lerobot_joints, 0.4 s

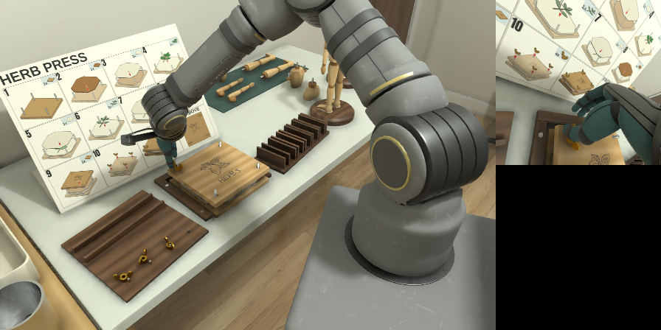R joints 45 52 44 101 83 -52 -68, 535 -157 60, 0 0 -100, 53 -85 0, 25, tips 14 23 104, 18 60 105, 4 61 105. Torso joints 579. Base. Camera 112 434 586, 30 -73 -61, -93 -36 -2
{"j1.pos": 45.5, "j2.pos": 52.3, "j3.pos": 43.8, "j4.pos": 100.6, "j5.pos": 83.4, "j6.pos": -51.7, "j7.pos": -67.6, "grip.pos": 31, "thumb_x.pos": 14.0, "thumb_y.pos": 22.6, "thumb_z.pos": 103.7, "index_x.pos": 18.1, "index_y.pos": 60.2, "index_z.pos": 105.4, "middle_x.pos": 3.6, "middle_y.pos": 60.6, "middle_z.pos": 104.9, "t1.pos": 578.8, "forward.pos": 0.0, "left.pos": 0.0, "turn_left.pos": 0.0}

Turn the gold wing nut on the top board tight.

{"j1.pos": 47.8, "j2.pos": 51.5, "j3.pos": 43.8, "j4.pos": 97.7, "j5.pos": 86.0, "j6.pos": -50.0, "j7.pos": -73.5, "grip.pos": 37, "thumb_x.pos": 11.6, "thumb_y.pos": 18.6, "thumb_z.pos": 104.4, "index_x.pos": 18.0, "index_y.pos": 60.3, "index_z.pos": 105.4, "middle_x.pos": 3.7, "middle_y.pos": 60.6, "middle_z.pos": 104.8, "t1.pos": 578.8, "forward.pos": 0.0, "left.pos": 0.0, "turn_left.pos": 0.0}
